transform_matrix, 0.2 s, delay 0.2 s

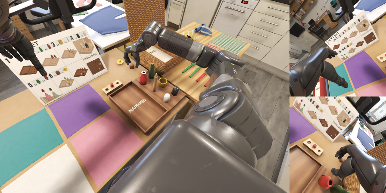R 493 -421 161, 0 0 -100, 99 12 0, 40, tips 15 19 125, 24 74 126, 6 74 125, -10 40 66, -21 39 60. L 533 -53 344, -1 0 -100, -100 0 1, 96, tips 15 12 123, 21 -106 124, 4 -106 125, -13 -107 122, -28 -104 102. Base. Head -46 52. Camera 65 -58 611, 40 -44 -80, -72 -70 3
right matrix: -0.124 0.992 0.002 0.493 0.992 0.124 -0.001 -0.421 -0.002 0.002 -1.000 0.161; gripper: 0.040; thumb: 0.015 0.019 0.125; index: 0.024 0.074 0.126; middle: 0.006 0.074 0.125; ring: -0.010 0.040 0.066; little: -0.021 0.039 0.060
left matrix: 0.000 -1.000 -0.005 0.533 -1.000 0.000 0.004 -0.053 -0.004 0.005 -1.000 0.344; gripper: 0.096; thumb: 0.015 0.012 0.123; index: 0.021 -0.106 0.124; middle: 0.004 -0.106 0.125; ring: -0.013 -0.107 0.122; little: -0.028 -0.104 0.102
base: 0.000 0.000 0.000
head: -0.801 0.899

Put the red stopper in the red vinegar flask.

right matrix: -0.067 0.998 -0.001 0.525 0.998 0.067 0.000 -0.358 0.000 -0.001 -1.000 0.143; little: -0.022 0.039 0.059
left matrix: 0.000 -1.000 -0.004 0.533 -1.000 0.000 0.003 -0.053 -0.003 0.004 -1.000 0.344
